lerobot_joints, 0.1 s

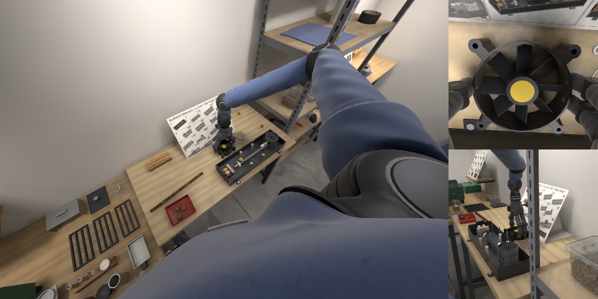R joints 84 43 -118 101 -59 -10 -137, 692 -286 876, 0 0 -100, 23 -97 0, 112, tips 0 -70 177, 15 64 178, -15 64 178. Torso joints 920. Base. Head -24 55. Camera 124 -37 1724, 52 -23 -82, -41 -91 0
{"j1.pos": 83.5, "j2.pos": 43.1, "j3.pos": -117.7, "j4.pos": 100.5, "j5.pos": -59.1, "j6.pos": -10.3, "j7.pos": -137.4, "grip.pos": 73, "thumb_x.pos": 0.0, "thumb_y.pos": -70.1, "thumb_z.pos": 176.6, "index_x.pos": 15.2, "index_y.pos": 64.1, "index_z.pos": 178.0, "middle_x.pos": -15.2, "middle_y.pos": 64.5, "middle_z.pos": 178.1, "t1.pos": 919.6, "forward.pos": 0.0, "left.pos": 0.0, "turn_left.pos": 0.0, "pan.pos": -23.9, "tilt.pos": 54.8}

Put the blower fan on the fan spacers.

{"j1.pos": 83.6, "j2.pos": 43.2, "j3.pos": -117.6, "j4.pos": 100.6, "j5.pos": -59.2, "j6.pos": -10.3, "j7.pos": -137.4, "grip.pos": 64, "thumb_x.pos": 0.0, "thumb_y.pos": -51.0, "thumb_z.pos": 177.6, "index_x.pos": 15.2, "index_y.pos": 49.1, "index_z.pos": 178.0, "middle_x.pos": -15.2, "middle_y.pos": 49.5, "middle_z.pos": 178.1, "t1.pos": 919.7, "forward.pos": 0.0, "left.pos": 0.0, "turn_left.pos": 0.0, "pan.pos": -23.9, "tilt.pos": 54.8}
